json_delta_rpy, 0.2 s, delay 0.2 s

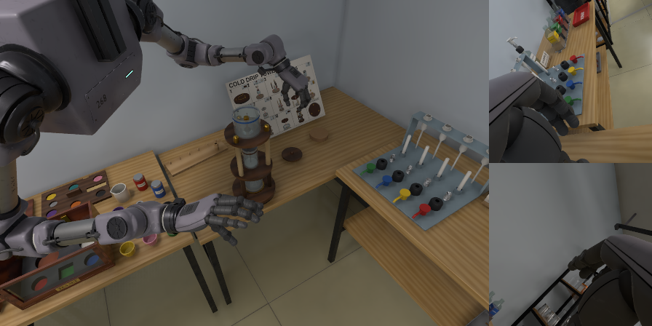R 399 -185 404, 87 -8 -49, 50 20 84, 96, tips 15 -12 123, 26 105 124, 5 106 125, -16 106 122, -40 102 103. L 456 419 320, 1 1 -100, -92 40 0, 36, tips 15 -21 124, 23 -72 125, 5 -73 125, -11 -40 66, -27 -37 59. Base. Camera 522 -521 925, -21 69 -69, 97 21 -10

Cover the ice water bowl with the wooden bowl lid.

{"left": {"position": {"x": -1.5, "y": 11.7, "z": -43.7}, "rotation": {"roll": -0.2, "pitch": 0.1, "yaw": 2.3}}}
